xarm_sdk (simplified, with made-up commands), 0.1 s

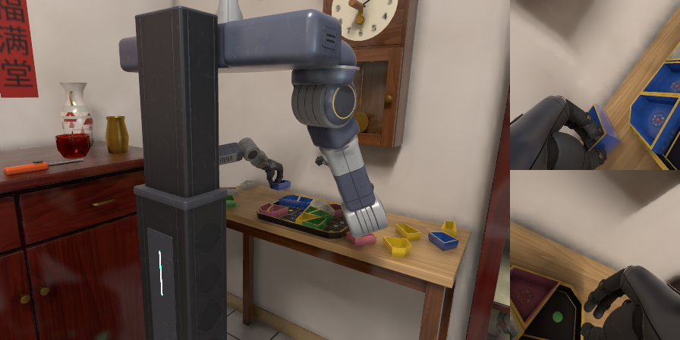R 571 -110 66, 12 -4 -99, 94 -31 12, 11, tips 15 34 124, 24 60 125, 6 60 125, -10 40 66, -22 39 59. L 573 245 80, 30 18 -94, -94 22 -26, 0, tips 15 -40 124, 23 -55 125, 7 -55 125, -10 -42 56, -22 -42 51. Base. Camera -550 -532 452, 77 60 -22, 62 -79 1
right.set_servo_cartesian([571.4, -110.2, 66.3, 172.9, 0.1, 71.7])
right.set_gripper_position(101)
right.move_thumb(15.4, 33.7, 123.9)
right.move_index(23.8, 60.3, 125.5)
right.move_middle(6.0, 60.1, 125.3)
right.move_ring(-9.6, 40.2, 65.7)
right.move_little(-21.6, 39.3, 59.3)
left.set_servo_cartesian([572.6, 245.1, 80.0, -164.3, 13.7, -99.4])
left.set_gripper_position(0)
left.move_thumb(15.0, -40.3, 123.9)
left.move_index(23.1, -54.6, 125.0)
left.move_middle(6.9, -54.6, 125.2)
left.move_ring(-10.3, -42.1, 56.5)
left.move_little(-21.7, -41.8, 51.3)
base.move(0.0, 0.0, 0.0)

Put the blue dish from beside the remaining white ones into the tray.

right.set_servo_cartesian([574.0, -167.0, 66.7, 175.0, 0.3, 66.2])
right.move_thumb(15.5, 33.5, 123.9)
right.move_index(23.8, 60.0, 125.4)
right.move_middle(6.0, 59.8, 125.2)
right.move_ring(-9.6, 40.4, 65.1)
right.move_little(-21.4, 39.3, 58.7)
left.set_servo_cartesian([558.3, 217.3, 79.3, -163.8, 13.7, -97.3])
left.move_thumb(16.1, -53.0, 119.5)
left.move_index(21.8, -48.5, 123.0)
left.move_middle(5.6, -48.8, 121.7)
left.move_ring(-10.5, -42.3, 56.3)
left.move_little(-21.1, -41.0, 51.9)
base.move(0.0, -0.1, 0.0)
